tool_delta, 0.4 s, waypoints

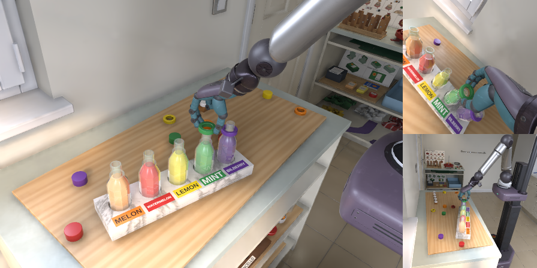R 47 460 647, 0 100 0, -81 0 58, 36, tips 15 20 124, 24 71 125, 5 71 125, -10 43 56, -22 41 51. Base. Camera 1491, 4 60 80, 100 -7 0

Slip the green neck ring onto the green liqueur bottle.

R500501504500500500485t502518496i499491498m500492498r500499500l500500500 B500500500
